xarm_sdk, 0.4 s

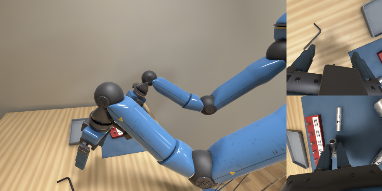R 688 -15 35, 41 25 -88, -54 -71 -45, 17. L 637 314 79, 29 5 -96, 9 -100 -3, 94. Camera 363 607 470, 32 -85 -42, -92 -39 8
right.set_servo_cartesian([688.0, -14.7, 35.0, -152.6, -8.8, -41.8])
right.set_gripper_position(151)
left.set_servo_cartesian([636.7, 313.6, 78.9, -178.5, -17.1, 4.9])
left.set_gripper_position(850)

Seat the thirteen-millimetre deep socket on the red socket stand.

right.set_servo_cartesian([691.2, -12.8, 49.6, -143.0, -22.2, -51.9])
right.set_gripper_position(0)
left.set_servo_cartesian([636.7, 313.5, 78.8, -178.5, -17.1, 4.9])
